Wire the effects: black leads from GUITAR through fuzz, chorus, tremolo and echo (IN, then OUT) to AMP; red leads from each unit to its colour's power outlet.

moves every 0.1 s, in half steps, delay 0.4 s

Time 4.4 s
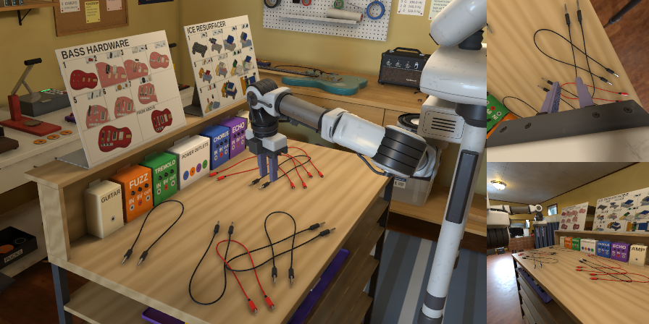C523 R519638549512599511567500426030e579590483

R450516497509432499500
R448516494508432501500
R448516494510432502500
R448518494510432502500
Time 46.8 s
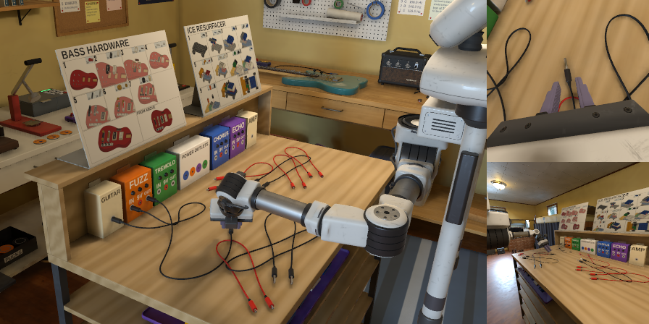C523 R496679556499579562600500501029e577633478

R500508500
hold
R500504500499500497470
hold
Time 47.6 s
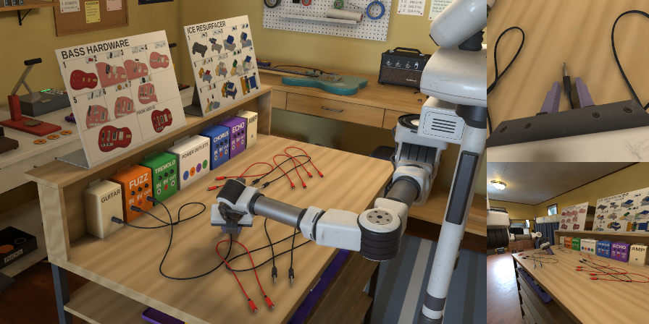C523 R497686561499579562600500501029e575636479

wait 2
R500486500
R500464504
R502432522499494502500
R503416546499486502500
R504436586500474500500
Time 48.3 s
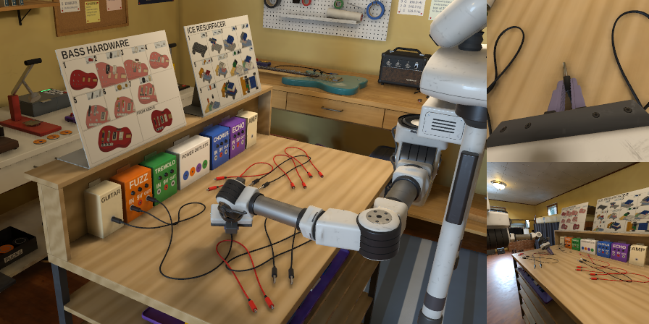C523 R497686561499579562600500501012e575636479

R505468621502464501500
R507490639502460501500
R508496641502458501500
R506498640500458500500
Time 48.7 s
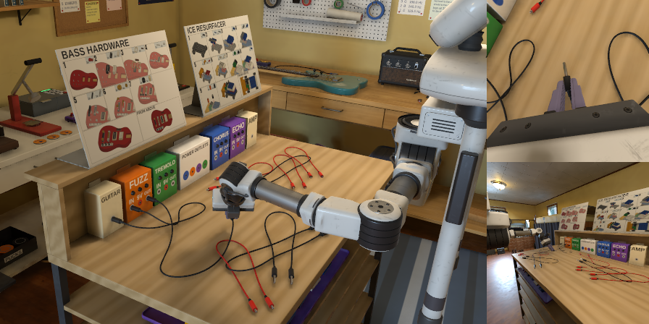C523 R497674566496579561600500506012e574629479

R506498640502458501500e419420594
R506498640502456501500e415446610
R508496639502456501500
R507496639500456500500
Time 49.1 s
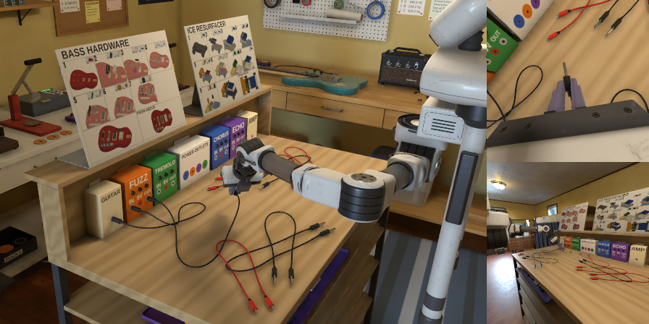C523 R498669593479579557594500534012e563615487

R505496638500456500500
R507498637501456503500
R505502631501460503500
R486528609500470500500
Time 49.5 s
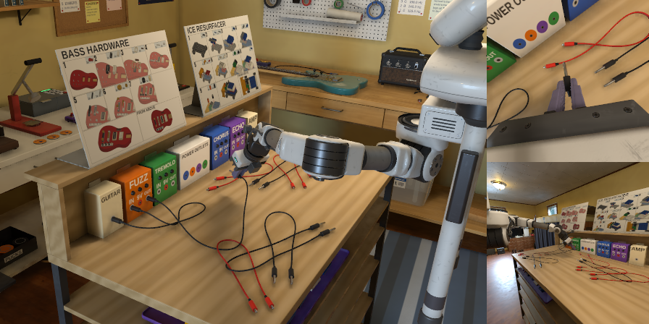C523 R499669623463579548579500561012e545603510

R466552579500480500500
R460546546
R467524523
R479508509
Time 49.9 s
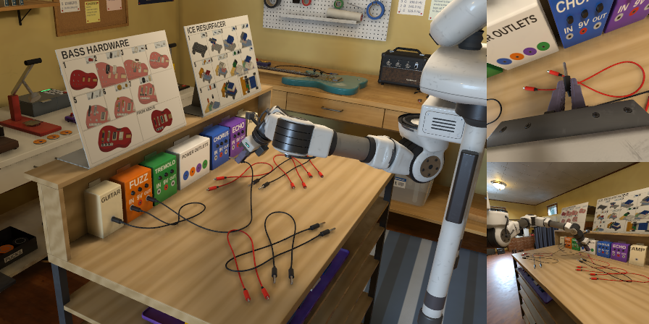C523 R500669652449579535557500582012e532604543

R488504504
R493502501
R496500500
R497500501
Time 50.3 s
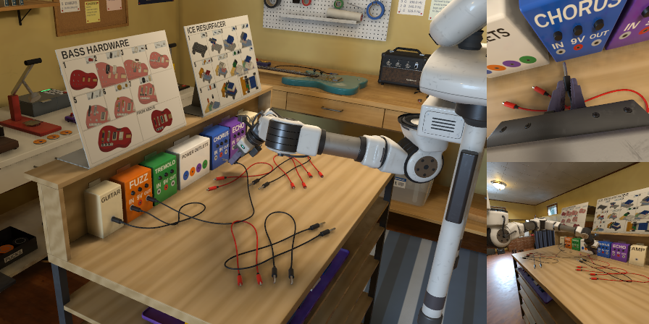C523 R494677664446579530550500587012e530611558

hold
hold
hold
R495498502500498500500e501492507
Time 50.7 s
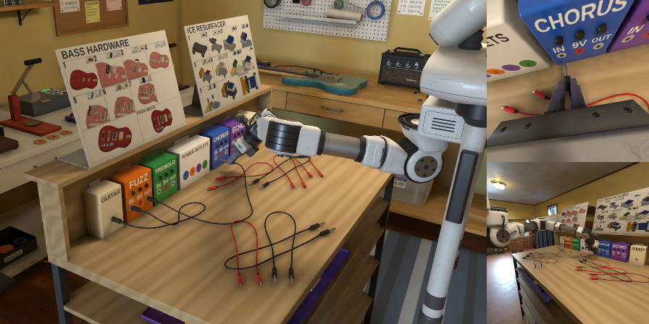C523 R492677664446579530550500587012e530611559

R488496504
R487496506501498498500
R489498506
R489498506
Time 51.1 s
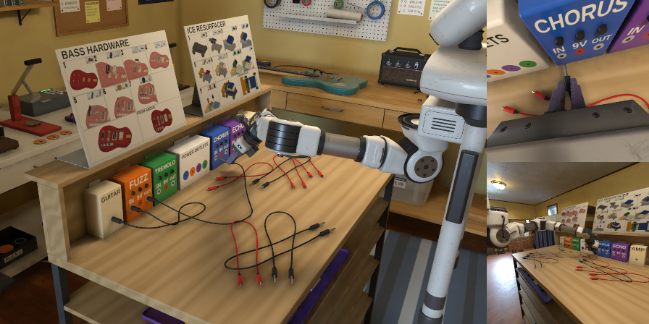C523 R492677665446579530550500587012e530611559

R489498506
hold
hold
R500502500
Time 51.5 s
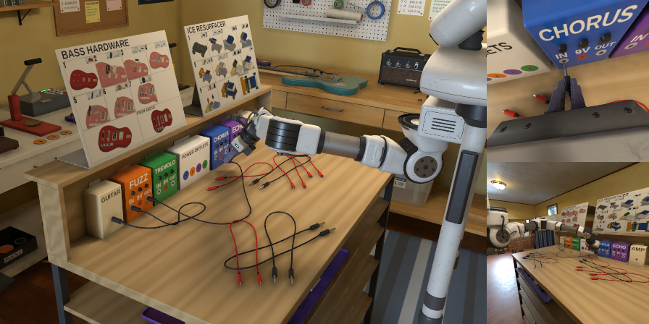C523 R489677666447579530548500588012e530611560

hold
hold
hold
R491500505
R481500510
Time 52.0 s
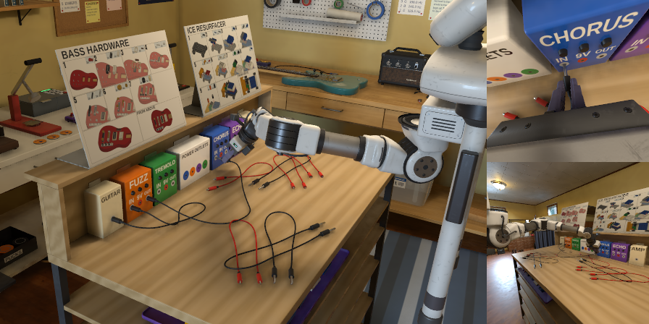C523 R488676666446579530549500587012e530611561

R478500513499500502500
R478500513499500502500
R475500514
R472500515
R475500514
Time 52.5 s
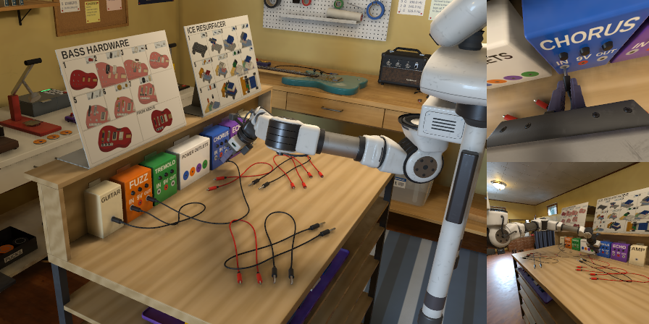C523 R486676667447579530549500587012e530612562

R481500510
R481500510
R484500508
R490500504
